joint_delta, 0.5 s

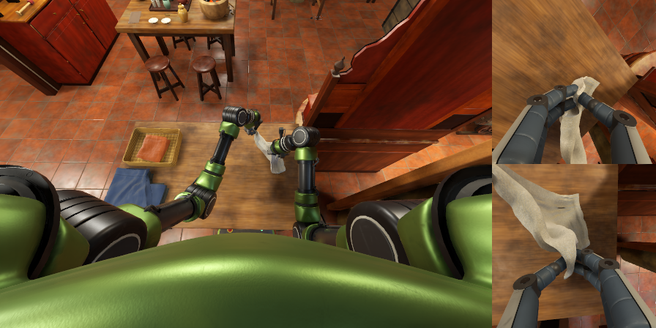R joints -2 -4 123 35 -103 97, 465 -158 1034, 25 -9 -96, 4 -99 10, 0, tips 0 -14 145, 12 1 147, -12 3 146. L joints -22 16 95 23 -65 146, 601 -39 1034, 18 -11 -98, 58 -79 20, 0, tips 0 13 143, 12 -2 146, -12 -2 146. Torso joints 758. Base. Head 0 66. Camera 93 -1 1740, 41 0 -91, 0 -100 0

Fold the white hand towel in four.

R448573521453504542500t500534480i500473483m500476485 L559511565496506547500t500473484i500524486m500524485 B500500500 E501500
